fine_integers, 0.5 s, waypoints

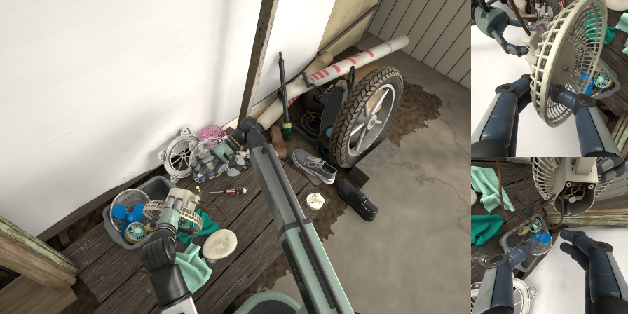R 677 -240 438, 9 88 -47, 28 43 86, 33, tips 0 -25 145, 12 24 147, -12 25 147. L 609 -83 508, 58 -50 -65, -25 65 -72, 0, tips 0 -2 140, 12 -14 147, -12 -14 146. Camera 250 83 1340, 36 -43 -82, -68 -72 8
67673,-23977,43830,-4424,-25940,-15802,3266,0,-2530,14509,1151,2438,14662,-1152,2454,14669,60875,-8313,50824,-6499,24043,-9561,0,0,-224,13972,1151,-1387,14679,-1152,-1428,14590

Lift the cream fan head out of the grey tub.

69189,-22911,49183,-2848,-27319,-13867,3244,0,-2586,14499,1152,2442,14635,-1151,2502,14664,60834,-8298,51022,-6508,24004,-9634,0,0,-2325,12471,1151,1112,13479,-1151,1225,13041
